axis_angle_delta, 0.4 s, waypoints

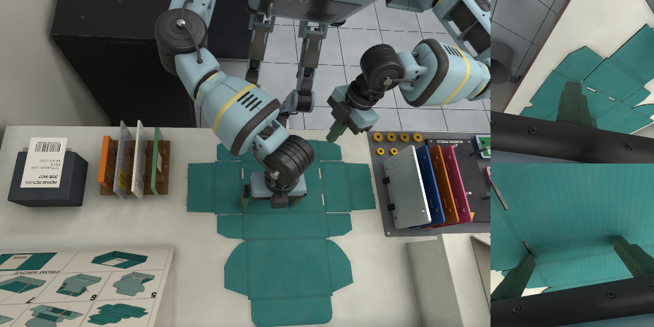R 662 -63 22, 18 1 -98, -15 99 -1, 110. L 483 82 58, 32 -12 -94, 83 51 22, 0. Base. Camera 815 -179 724, -33 7 -94, -9 99 10

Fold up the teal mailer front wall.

right position: -0.7 -0.3 -1.3; rotation: -0.24 0.97 0.06 1.1
left position: -5.0 -3.4 -0.7; rotation: 0.23 -0.64 -0.73 12.4; gripper: 0.0
base: 0.0 0.0 0.0
